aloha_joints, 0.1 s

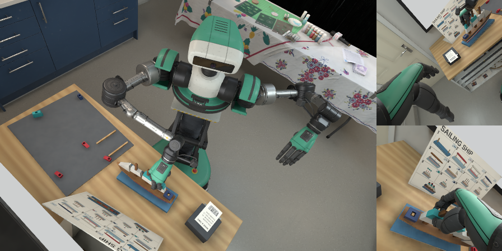R joints 106 30 -101 107 58 -85 101, 526 -51 161, 3 3 -100, 94 -34 1, 13, tips 15 32 124, 25 59 126, 6 60 125, -10 43 56, -22 42 51. L joints 93 118 -50 120 124 -84 -18, 297 412 364, 0 0 -100, -87 49 1, 96, tips 15 12 123, 21 -106 124, 4 -106 125, -13 -107 122, -28 -104 102. Torso joints 244. Base. Camera 894 -8 1146, -59 -1 -81, -25 95 17
[1.618, 2.054, -0.877, 2.092, 2.163, -1.475, -0.319, 1.00, 0.015, 0.012, 0.123, 0.021, -0.106, 0.124, 0.004, -0.106, 0.125, -0.013, -0.107, 0.122, -0.028, -0.104, 0.102, 1.856, 0.528, -1.761, 1.873, 1.010, -1.491, 1.766, 0.13, 0.015, 0.032, 0.124, 0.025, 0.059, 0.126, 0.006, 0.060, 0.125, -0.010, 0.043, 0.056, -0.022, 0.042, 0.051, 0.244, 0.000, 0.000, 0.000]

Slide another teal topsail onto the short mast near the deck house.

[1.618, 2.053, -0.877, 2.092, 2.163, -1.475, -0.318, 1.00, 0.015, 0.012, 0.123, 0.021, -0.106, 0.124, 0.004, -0.106, 0.125, -0.013, -0.107, 0.122, -0.028, -0.104, 0.102, 1.855, 0.529, -1.761, 1.873, 1.010, -1.490, 1.766, 0.17, 0.015, 0.031, 0.124, 0.025, 0.062, 0.126, 0.006, 0.063, 0.125, -0.011, 0.042, 0.056, -0.022, 0.042, 0.051, 0.244, 0.000, 0.000, 0.000]
